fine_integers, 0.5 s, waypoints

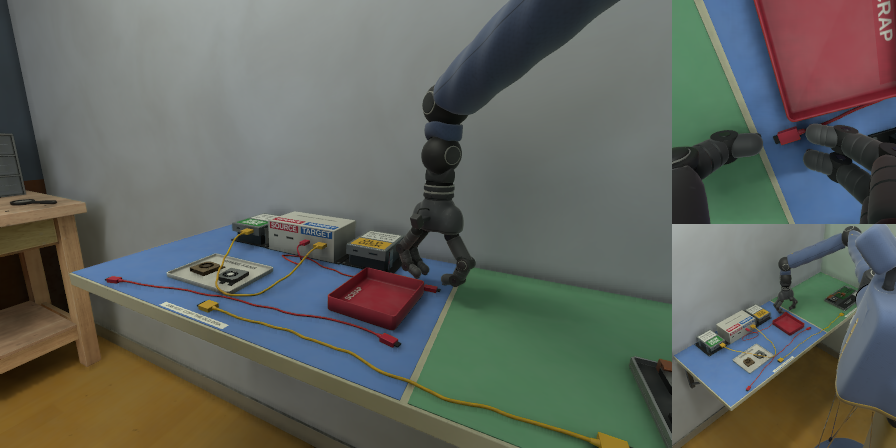R 584 -700 32, -2 -2 -100, 78 63 -3, 43, tips 0 -34 158, 15 32 160, -15 32 160. Base. Camera -88 -477 332, 97 -2 -26, -1 -100 2
58439,-69978,3154,-13502,-28249,472,4318,0,-3368,15845,1517,3175,15998,-1517,3224,16013,0,0,0

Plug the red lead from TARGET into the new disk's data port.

58356,-71210,445,-12816,-28561,532,4314,0,-3360,15847,1517,3165,16002,-1517,3235,16005,-4,3,0
